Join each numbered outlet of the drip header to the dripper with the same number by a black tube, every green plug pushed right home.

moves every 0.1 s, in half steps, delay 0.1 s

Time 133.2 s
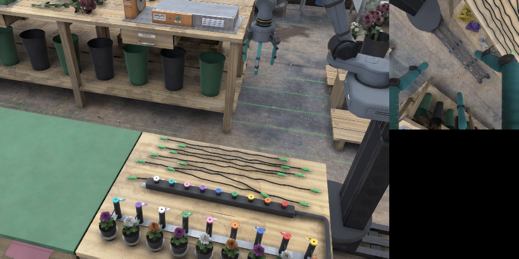C539 R576687595500600500477499403128e633595593

hold
B501500502
B505500507
B509500515
B514500522
B519499529
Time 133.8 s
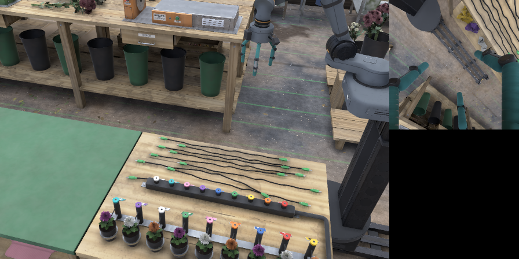C539 R573687591499600499480499402128e631595592

B525499537
B530499544
B534497550
B538494555
B543492560
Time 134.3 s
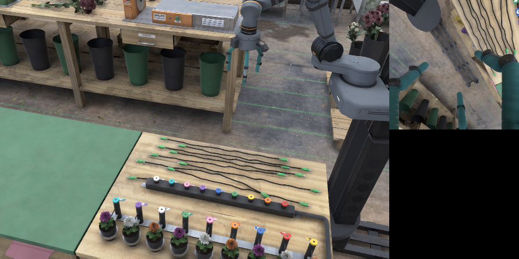C539 R556687573500600500495500400128e615595583

B548490566
B552487571
B555483575
B557478577
B558473579
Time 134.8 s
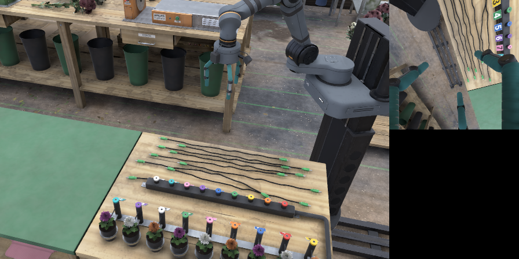C539 R531687540500600500524500403128e582595565

B559469582
B559465584
B557461585
B554457584
B551454584
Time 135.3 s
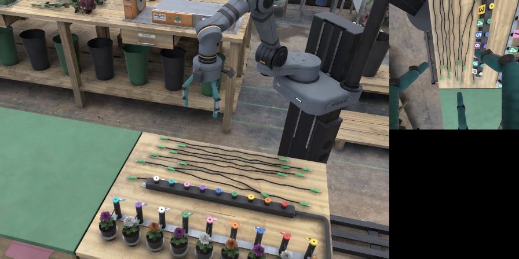C539 R515687512500600500550500414128e560596552

B547453583
B542451581
B536451578
B532452575
B527454571
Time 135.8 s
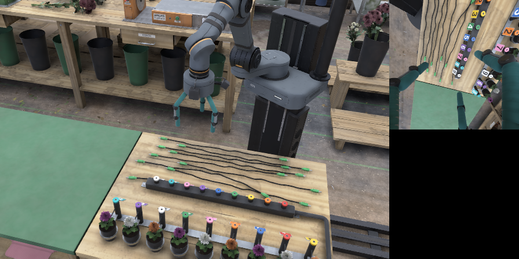C539 R509687488500600500574500433128e540596538

B523456567
B518460562
B514464556
B511468550
B508471544
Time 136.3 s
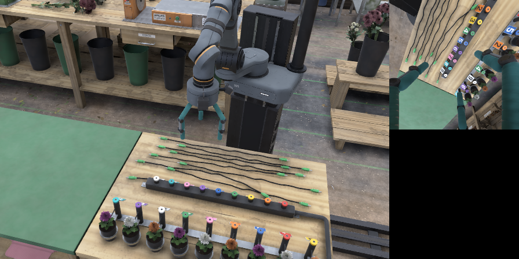C539 R513687476500600500588500452128e530596531

B506476538
B505481531
B503485524
B501490517
B501494509
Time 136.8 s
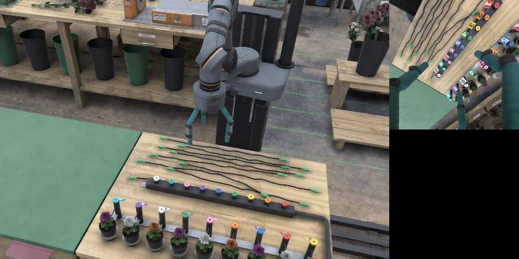C539 R518687472500600500593500463128e528595528

hold
hold
hold
hold
R500502500
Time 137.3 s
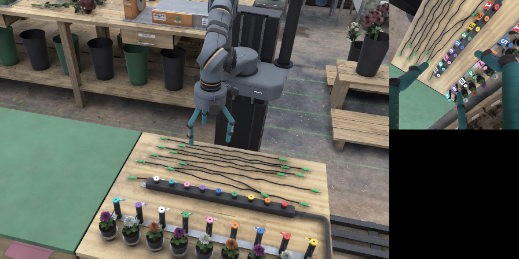C539 R518687472500600499593499464128e527595528

R500514500e500514500
R500530500e500530500
R500544500e500542500
R500552500e499544497
R500550500e499544497
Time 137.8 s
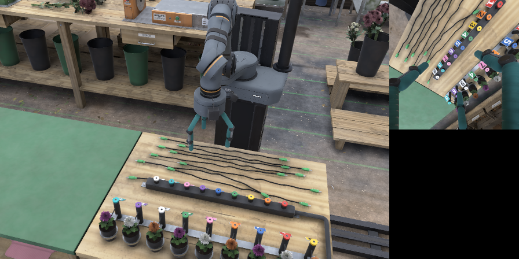C539 R518694472500600499593499464128e527601528

R500542500e500542500
R500542500e500542500
R500542500e500542500
R500540500e500542500
R500538500e501540503
